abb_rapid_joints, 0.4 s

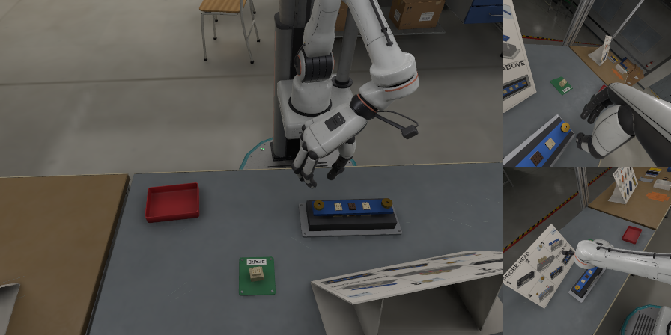R joints -5 7 99 -66 87 69, 596 -87 158, 0 -3 -100, 21 -98 3, 33, tips 22 39 176, 33 93 177, 9 94 177, -14 57 93, -30 56 83. Torso joints 358. Base. Camera 1148 -279 840, -66 2 -75, 7 100 -4
MoveAbsJ [-5.5,7.4,99.0,-66.1,87.4,69.3], vmax, fine, tool0;
g_MoveTo 33.3;
Set_thumb [22.1,39.0,175.5];
Set_index [32.9,93.4,177.3];
Set_middle [8.7,93.9,176.8];
Set_ring [-14.1,56.8,92.5];
Set_little [-29.9,55.5,83.4];
Set_torso [358.1];
Set_base [0.0,0.0,0.0];

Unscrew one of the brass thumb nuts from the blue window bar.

MoveAbsJ [-5.3,6.8,100.1,-62.3,82.2,67.4], vmax, fine, tool0;
g_MoveTo 39.5;
Set_thumb [21.2,36.1,176.8];
Set_index [33.7,96.6,177.9];
Set_middle [8.6,97.0,178.2];
Set_ring [-14.2,56.9,94.0];
Set_little [-29.3,55.4,84.1];
Set_base [0.1,0.0,0.0];
